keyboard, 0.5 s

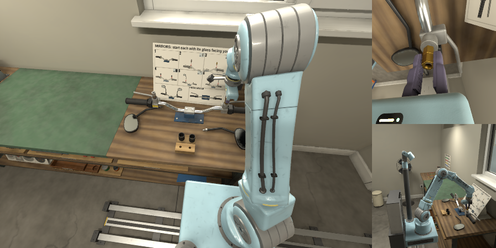R 193 491 504, 0 100 0, 10 0 100, 17. Base. Camera 647, 0 81 58, 100 0 0

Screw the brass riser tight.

> d6 f1 s5 k1 e62 x17
